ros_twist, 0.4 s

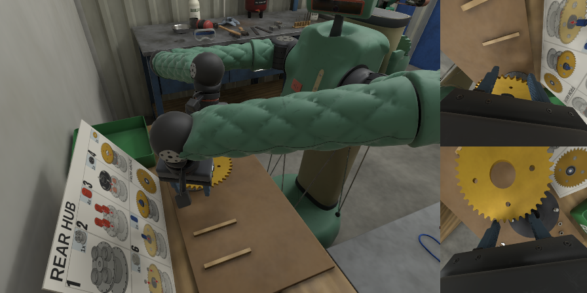R 652 137 151, 17 23 -96, 81 -59 0, 61. L 756 278 151, -16 -22 -96, 81 -59 0, 60. Camera 883 673 616, -35 -69 -63, -88 47 -1

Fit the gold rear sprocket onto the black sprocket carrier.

right_twist: {linear: {x: -0.018, y: -0.190, z: -0.007}, angular: {x: 0.00, y: 0.00, z: 0.15}}
right_gripper: {position: 0.060}
left_twist: {linear: {x: -0.038, y: -0.175, z: -0.007}, angular: {x: 0.01, y: 0.00, z: 0.15}}
left_gripper: {position: 0.060}
